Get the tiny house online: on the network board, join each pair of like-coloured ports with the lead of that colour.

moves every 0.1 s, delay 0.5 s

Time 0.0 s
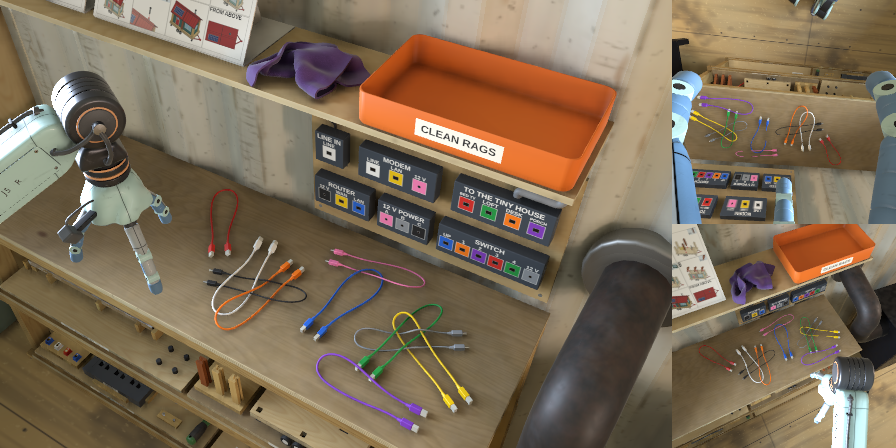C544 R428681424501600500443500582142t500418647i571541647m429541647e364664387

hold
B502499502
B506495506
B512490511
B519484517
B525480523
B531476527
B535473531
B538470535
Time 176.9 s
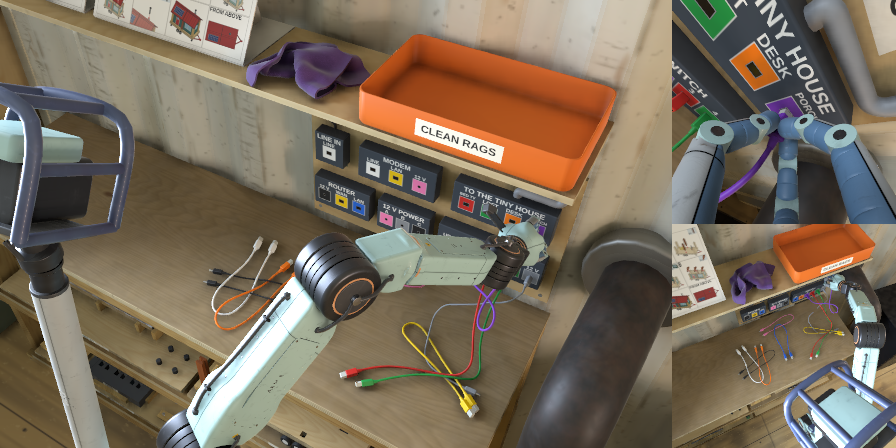C544 R606749502549546574585457470006t500487647i503502643m488512648e504688418

R498505494510499494500m501498500
R497507492513499493500
R497506492514499492500m500499500
R498505493514499491500
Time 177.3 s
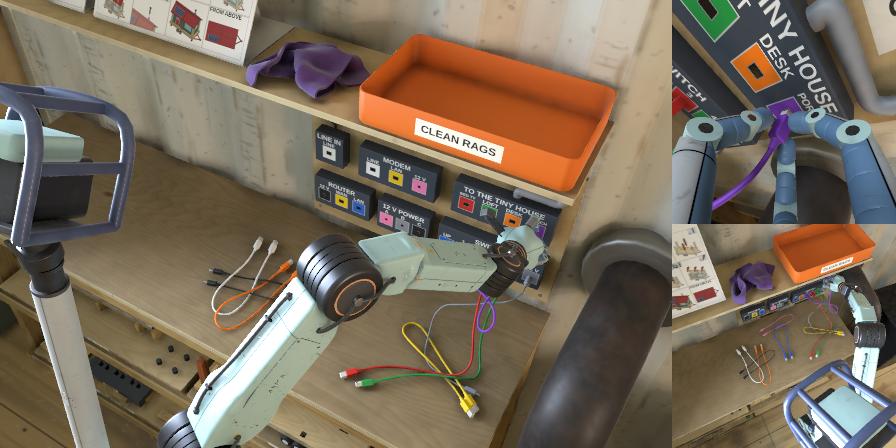C544 R606750502549540577584456469021t500480646i513507645m483512647e505689418

R499504496509499494500
hold
hold
hold
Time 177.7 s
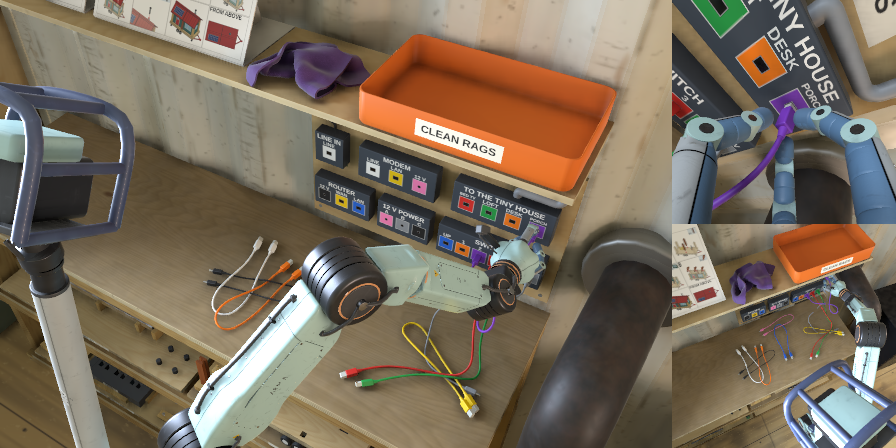C544 R604752500551522583581454463022t500481647i516509646m484510647e507690417

R499500500t500505500i497498500m504497500
R498500500
Rt500505500i496498500m505497500
Rt500505500i496498500m505497500
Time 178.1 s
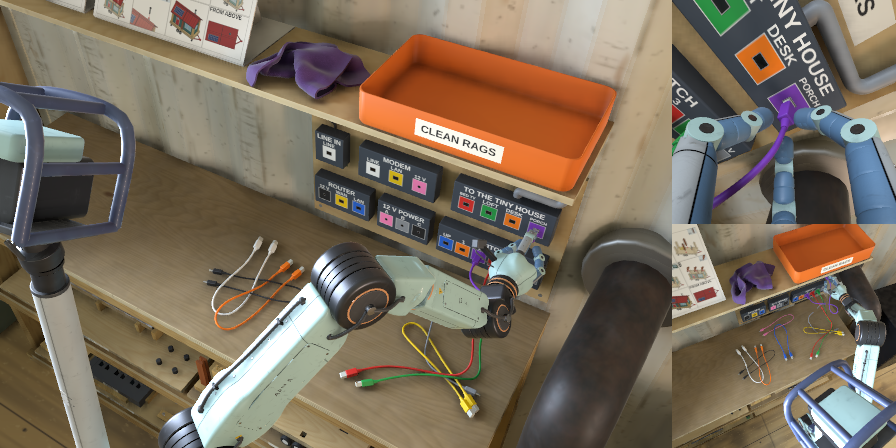C544 R604753498551510586578453459022t500481647i516509646m483510647e510693417

Rt500505500i496498500m505498500
Rt500505500i496498500m505497500
R501499500t500505500i496497500m505497500
R502498501t500505500i500499500m501499500
R502498502t500505498i494496497m508496496
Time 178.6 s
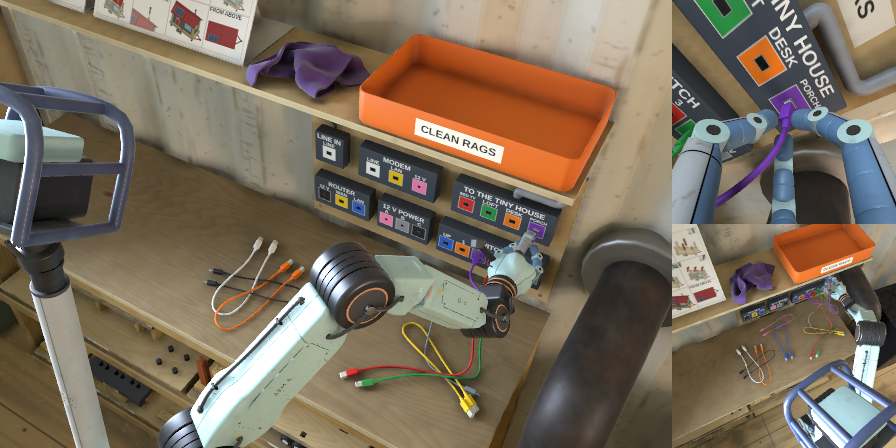C544 R603753498551510586578453459014t500485647i513508646m487507647e510693417

R502499503t500516491i481489488m521489486
R503499505t500524484i470483477m531482475
R504499507t500526482i468482473m534481470
R504500510
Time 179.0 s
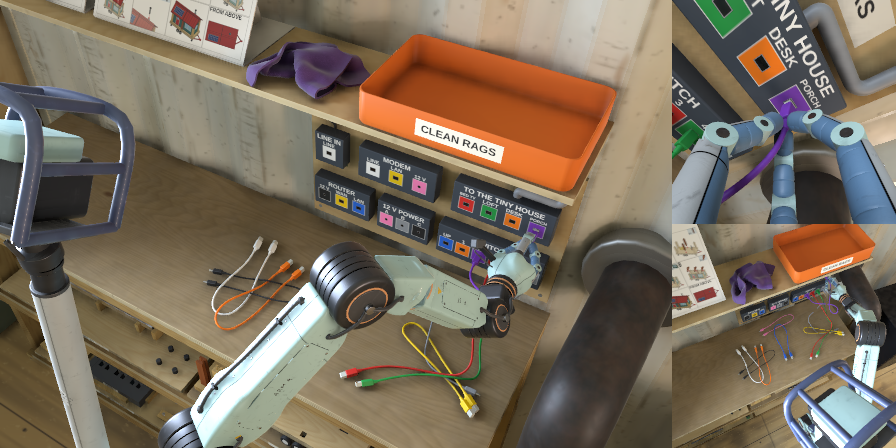C544 R603753498551510586578453459004t500491647i510506647m491505648e510693417

R505500512
R506500513500500500500
R507500514
R508500515
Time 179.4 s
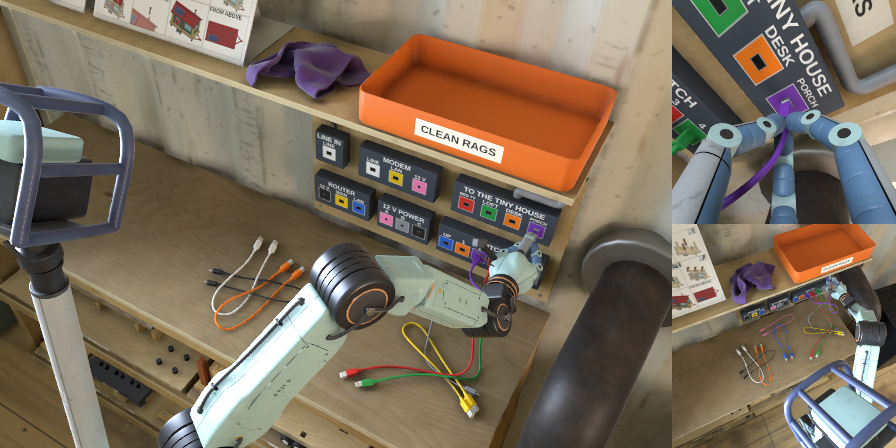C544 R604752498551510585578453459002t500493646i509505646m492504648e510693417

R509500517
R509500517
hold
hold
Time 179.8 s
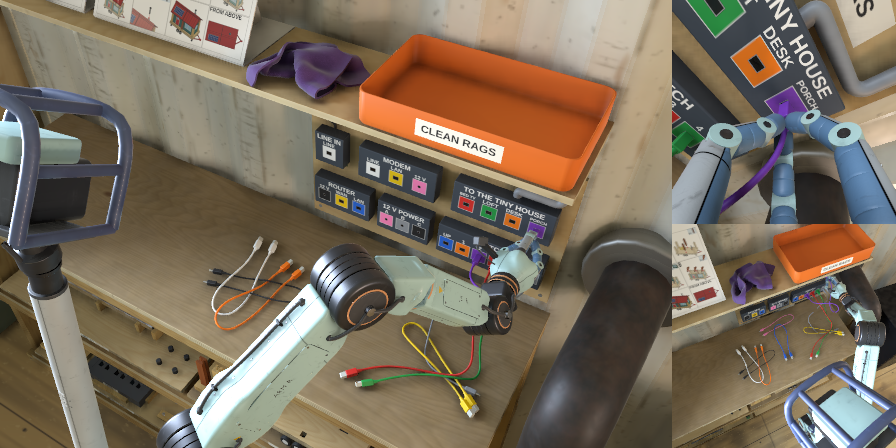C544 R605752499551510585578453458001t500493646i509505646m492504647e510694418

R505501509t500522485i472484477m531483474
R501501502t500508493i486492490m516492488
R500501499500500500500t500491499i504503498m496503497
R498500498t500485500i511507500m489507499
R491498491t500485501i512508501m487509500
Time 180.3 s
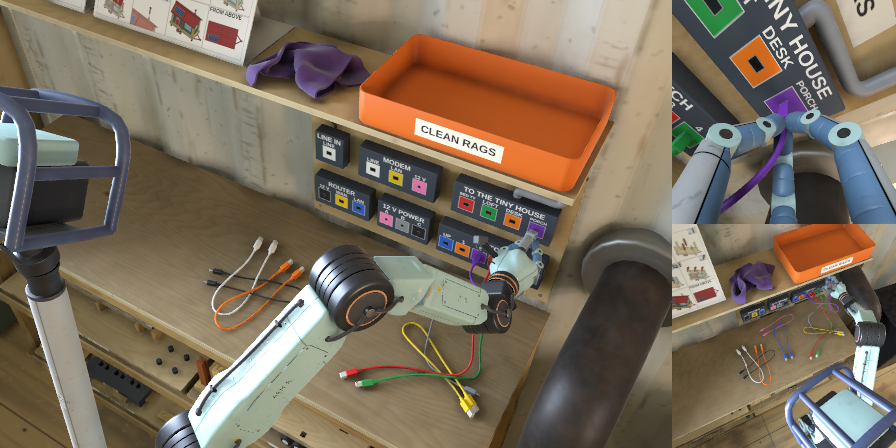C544 R605752499552510585578453458002t500493646i509505646m492504647e510694418

R484496484t500491501m490507501
R473499483i503502501m496502501
R461503486499500501500
R449507492498500502500t500501500
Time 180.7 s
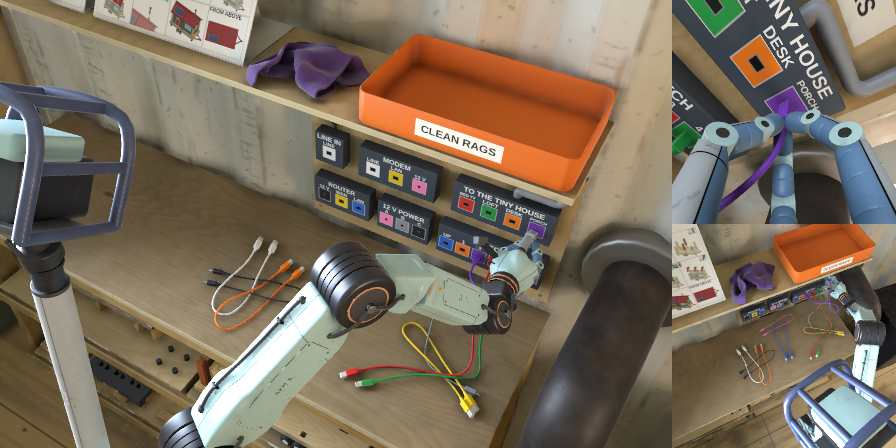C544 R605752499552510585578453458003t500491645i509504645m491504646e510693418

R442512498497500502500m501499500
R438516503497500503500
R439518508496500503500
R439519511495501503500
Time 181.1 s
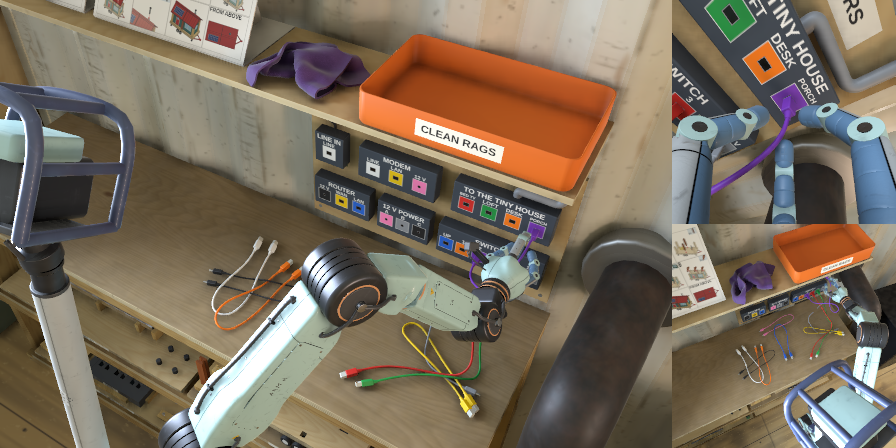C544 R598752494552510585578453458031t500477646i520512646m480512646e506688415

R440520513495501504500
R439521515495501505500
R441522516495501504500
R443522517494501504500
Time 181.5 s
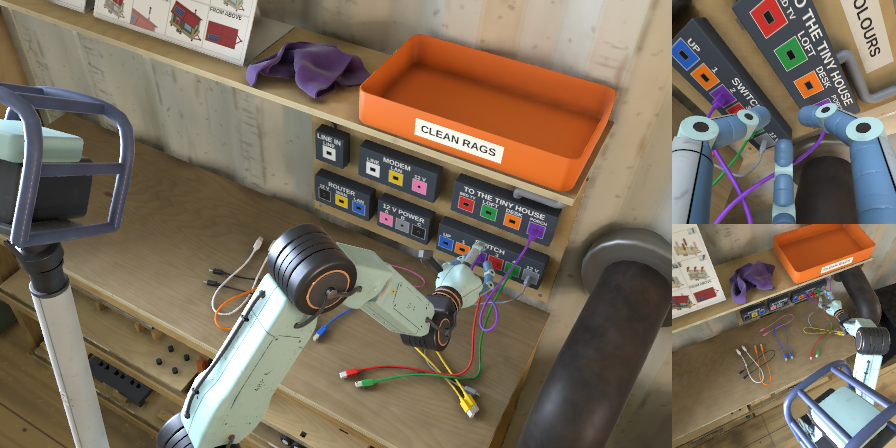C544 R574757492552515584579454459029t500478646i520512646m480511647e494680415

R442523518494501505500
R443522518494501505500
R443523519494501504500
R444524520495501504500
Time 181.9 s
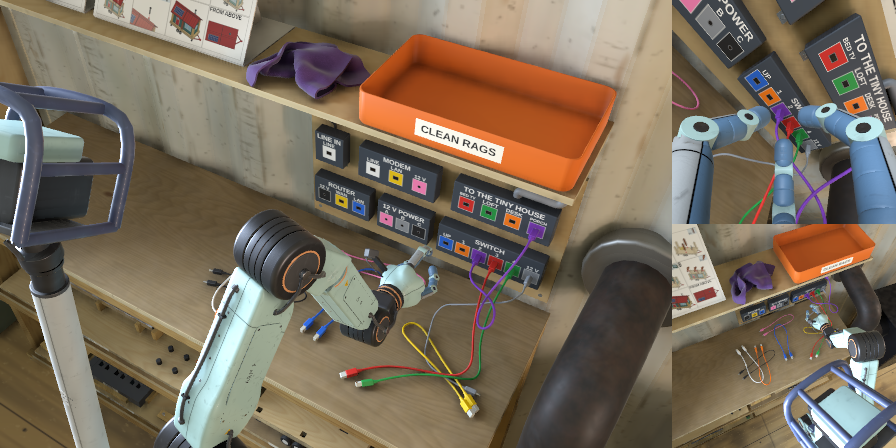C544 R547766497553523582581456460029t500478646i520511646m480511647e482676418

R444525521495501504500
R445526522495501504500
R446526522495501504500
R448527522496500504500
